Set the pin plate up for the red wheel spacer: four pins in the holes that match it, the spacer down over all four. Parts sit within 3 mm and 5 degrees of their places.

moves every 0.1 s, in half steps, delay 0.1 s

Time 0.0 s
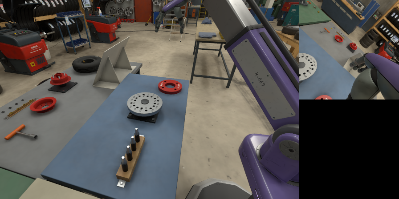C536 R521535430500600500402500520093t515490622i521603619m504605623r487605619l472601598e559500411

hold
R500502500
R500510500e501512503
R500524500e500524500
R501536498e500538500
R501546498e501548498
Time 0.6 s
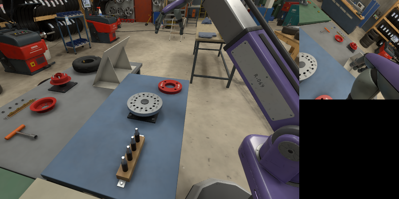C536 R521537430500600500402500520093t515490622i521603619m504605623r487605619l472601598e559503411

R501556498e501558498
R500560500e500560500
R500558500e500558500
R502550501e500552500
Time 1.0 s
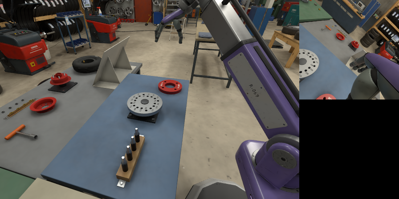C536 R521548430500600500402500520093t515490622i521603619m504605623r487605619l472601598e559513411

R503550499e500552500
R501550498e500552500
R500550500e500550500
R500544500e500544500
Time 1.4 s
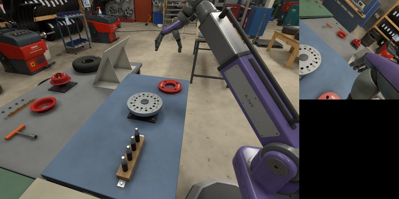C536 R521558430500600500402500520093t515490622i521603619m504605623r487605619l472601598e559523411

R500540500e500540500
R501534498e500536500
R501534498e500536500
R501536498e500538500
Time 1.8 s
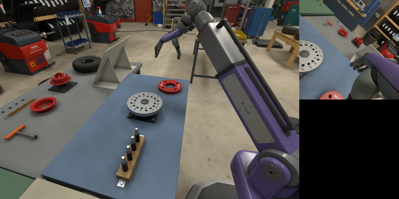C536 R521566430500600500402500520093t515490622i521603619m504605623r487605619l472601598e559531411

R500540500e500540500
R500536500e498538499
R500538500e500540500
R501540498e500542500
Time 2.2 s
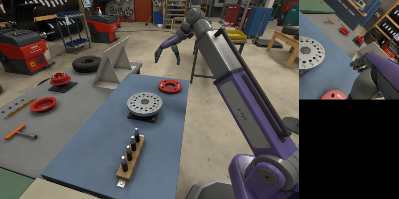C536 R521573430500600500402500520093t515490622i521603619m504605623r487605619l472601598e559539411

R500538500e500540500
R500528500e501530503
hold
R501504498
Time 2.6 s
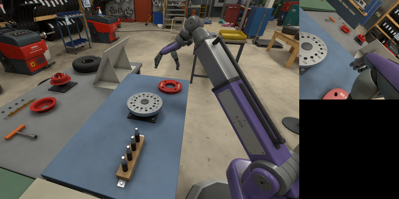C536 R521581430500600500402500520093t515490622i521603619m504605623r487605619l472601598e559546411

hold
hold
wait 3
Ri501500500r500490503l500497501
Ri502500500m501500500r500466500l501481506
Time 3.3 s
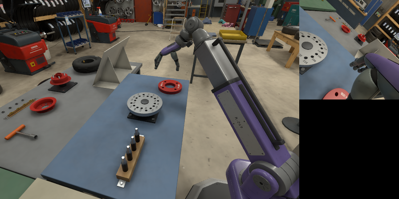C536 R521581430500600500402500520093t515490622i521603619m504605623r487605619l472601598e559546411

Ri502500500m502500500r502439482l505453501
Rm502500500r503442465l509439479
Rr505462460l509453470
Rr504486474l507478475
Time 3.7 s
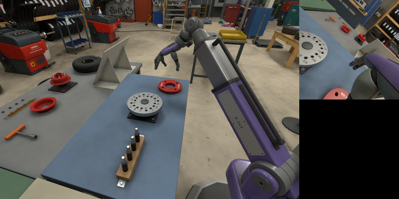C536 R521581430500600500402500520093t515490622i523603619m506605623r488546606l475556600e559546411

Rr501495488
Rt500501500m500499500r500499495l502498493
R500492500t500504500i500497501m500496500
R501480498t500508500i500493502m500493500
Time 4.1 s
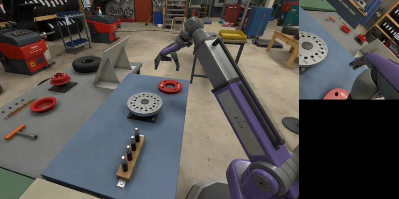C536 R521581430500600500402500520093t515490622i523603619m506605623r492531579l481533575e559546411

R494468483t500510500i500491503m500490500
R484464457t500511500i500492502m500489500
R472470427t500511500i500493502m500489500
R464482405t500511500i500493501m500489500
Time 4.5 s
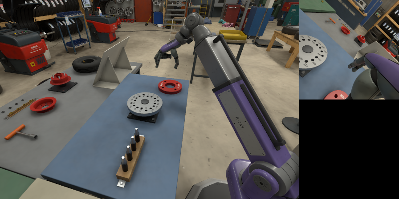C536 R520576427500600500402500520079t515501622i523595622m506594623r491532578l481532571e558542408

R459490390500498500500t500510500i500491501m500489500
R458496387t500507500m500495500
R458500387t500505500i500494500m500495500
R457504389497498501500t500504500i500496500
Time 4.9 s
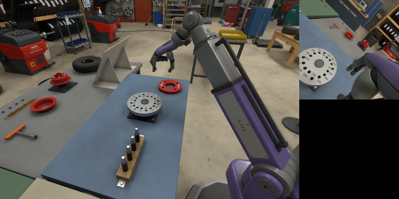C536 R514574410500600501402500519057t515512622i523586623m506583623r491532578l481532571e552541391

R458506387t500498500i500496500
R459510390t500499500i500497500
R458512387t500498500i501500500m500499500
R457514389500498500500t500509499i500496500m500494499r500499498l501500498
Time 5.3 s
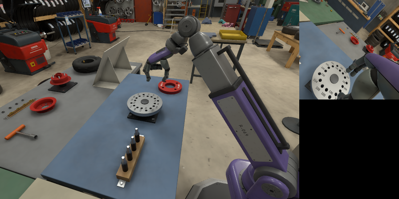C536 R505575386500600500402500518051t515514622i523580623m506579623r491532578l481532571e546543373

R459516390t500501500i500499500m500499500r500499500l501500500
R458520392t500504499i500497500m500498499l501500500
R458524392497498501500t500498500i500501500m500503500r500500501
R460526392
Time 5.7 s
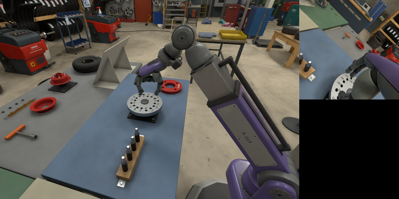C536 R496578364501600501402500518045t515518622i524578623m506577623r491531578l482532570e540546355

R462532399497498501500i500501500
R465538407
R475540432
R487534461499498502500
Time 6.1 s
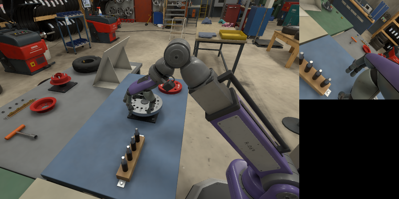C536 R489585345501600501401501517047t515517622i524579623m506579623r492531579l482532570e534552339

R495520485
hold
hold
R501500503
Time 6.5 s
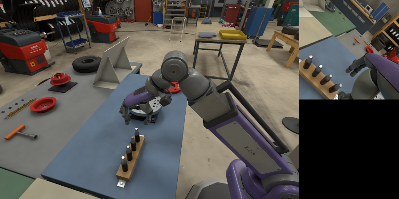C536 R487589339500600501401500516047t515517622i524579623m506579623r492531579l482532570e533556334

hold
hold
hold
R501498503
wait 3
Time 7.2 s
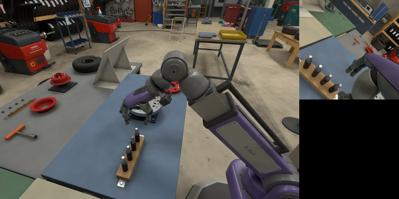C536 R487589339500600500401500516047t515517622i524579623m506579623r492531579l482532570e533556334

R499518504t500502500i500498500m500498500
R498538506t500505500i500495500m500496500
R498558506i500495500m500496500
R499564504t500504500i500495500m500496500
R499562502t500503500i500494500m500496500
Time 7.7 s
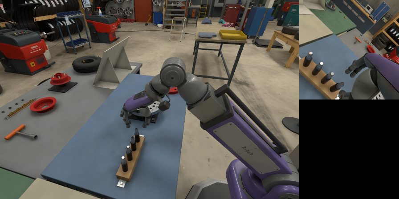C536 R486596340500600500401500516039t515521622i524575623m506575623r492531579l482532570e533562335

R502554501t500503500i500494500m500496500
R502540501t500504500i500494500m500496500
R502526501t500504500i500494500m500496500
Rt500504500i500494499m500496500
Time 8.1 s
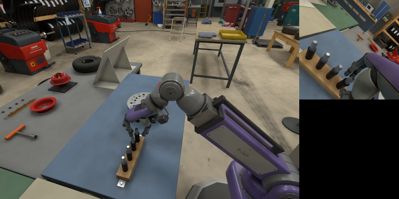C536 R486607340500600500401500516030t515524622i524568623m506571623r492531579l482532570e534571335

Rt500504500i500494499m500496500
R499500502t500504500i500495499m500496500
Rt500504500i500498500m500496500
Rt500505500i500499500m500496500
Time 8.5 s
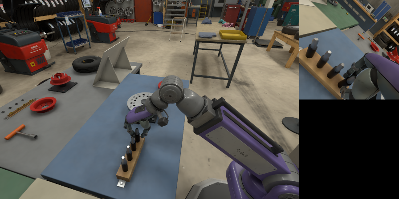C536 R486608340500600500401500516020t515529622i524561622m506566623r492531579l482532570e534573335

Rt500505500i500499500m500496500
Rt499505500i500503500m500496500
Rt499500499m500496500
Rt500503499i500499500m501500500r500500499
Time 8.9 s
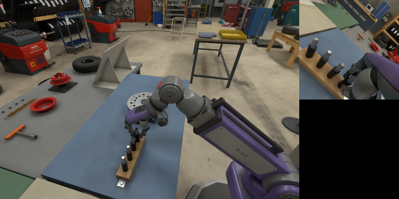C536 R486608340500600500401500516014t515532623i524561623m506561623r492531579l482532570e534573335

Rt501507497i499496499m500498498r500500497l501500499
Rm500498499r500499496l501499496
Rt500506499r500499496
R502498501t500506499i500497500m500497499r500499496l501499496
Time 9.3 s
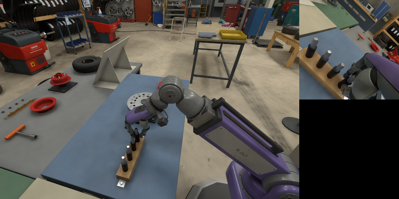C536 R486608340500600500401500516013t515534622i523561622m506561623r492531577l482532569e534573335

Rt500507498i500496499m500496498r500499496l502500496
Rr500499496l502500496
Rt501508497r500499496l501500496
Rr500499496l501500497
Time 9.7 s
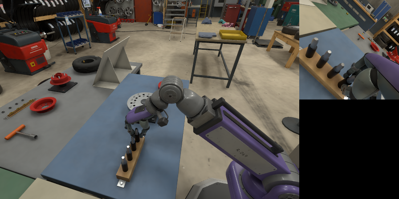C536 R486608340500600500401500516012t515534622i524561622m506561622r492530572l483531563e534573335

R502492501r500499496l500500497
R502482501i499496499r500499496
R501468503m500495498r500500496l500500498
R501456503
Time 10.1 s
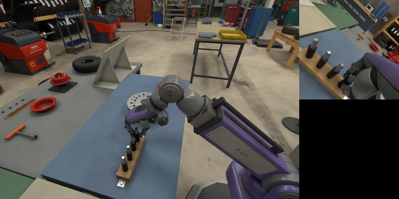C536 R486607340500600500401500516012t516534622i524561622m506561622r492528568l483531560e534572335

R505446519t501509497i499495499r500500497l501500499
R512442547t501510497r500500497
R520444576l501500499
R525450597
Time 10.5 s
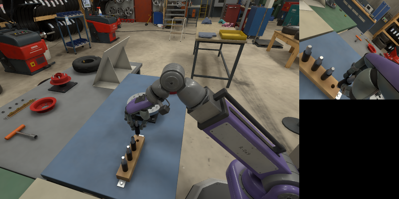C536 R487598344500600500401500516012t516534622i524561622m506561622r492528565l483531557e534564338

R528460605
R528466611
R528474611
R529480614
